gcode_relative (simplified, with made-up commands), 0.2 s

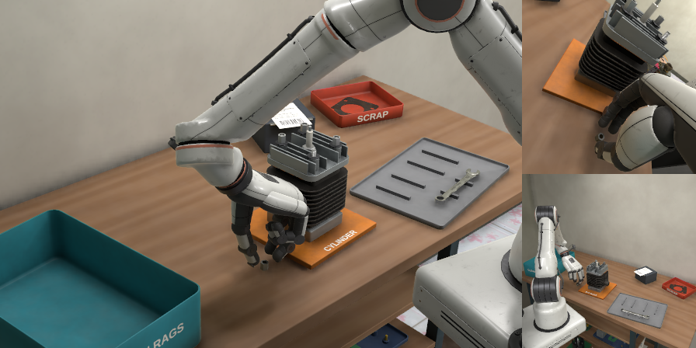R 423 317 37, 0 0 -100, 8 -100 0, 22, tips 21 45 177, 34 89 178, 9 89 178, -14 57 94, -30 55 85. Base. Camera -661 964 904, 75 -44 -49, -49 -87 2

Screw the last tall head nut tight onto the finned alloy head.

G91 G1 X0.1 Y0.3 Z-9.8 A0.2 B-0.3 C-0.4 S16.7
M100 (thumb) -0.1 4.7 0.0
M100 (index) 0.0 -3.8 0.1
M100 (middle) -0.2 -3.3 -0.8
